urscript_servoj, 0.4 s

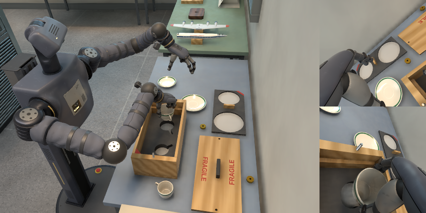R joints 74 1 -78 90 58 -68 25, 463 192 149, 0 -1 -100, 47 88 -1, 71, tips 15 4 124, 24 90 125, 6 90 125, -10 43 56, -22 42 51. L joints 59 65 -28 116 67 -96 35, 506 343 298, 0 0 -100, -100 0 0, 96, tips 15 12 123, 23 -106 124, 6 -106 125, -10 -40 67, -21 -39 60. Torso joints 675. Base. Camera 788 -762 1054, -26 71 -66, 95 29 -7
servoj([1.2897, 0.0136, -1.3581, 1.5767, 1.0197, -1.1874, 0.4439]) # right
rq_move(66) # right
set_thumb([0.015, 0.004, 0.124]) # right
set_index([0.024, 0.090, 0.125]) # right
set_middle([0.006, 0.090, 0.125]) # right
set_ring([-0.010, 0.043, 0.056]) # right
set_little([-0.022, 0.042, 0.051]) # right
servoj([1.0217, 1.1276, -0.4829, 2.0160, 1.1694, -1.6841, 0.6099]) # left
rq_move(0) # left
set_thumb([0.015, 0.012, 0.123]) # left
set_index([0.023, -0.106, 0.124]) # left
set_middle([0.006, -0.106, 0.125]) # left
set_ring([-0.010, -0.040, 0.067]) # left
set_little([-0.021, -0.039, 0.060]) # left
set_torso([0.675])
set_base([0.000, 0.000, 0.0000])

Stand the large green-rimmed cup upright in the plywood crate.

servoj([1.2257, 0.0284, -1.4147, 1.5632, 0.9566, -1.1136, 0.4418]) # right
rq_move(105) # right
set_thumb([0.015, 0.019, 0.124]) # right
set_index([0.024, 0.082, 0.125]) # right
set_middle([0.006, 0.084, 0.125]) # right
set_little([-0.022, 0.042, 0.050]) # right
servoj([1.0230, 1.1269, -0.4828, 2.0162, 1.1701, -1.6858, 0.6105]) # left
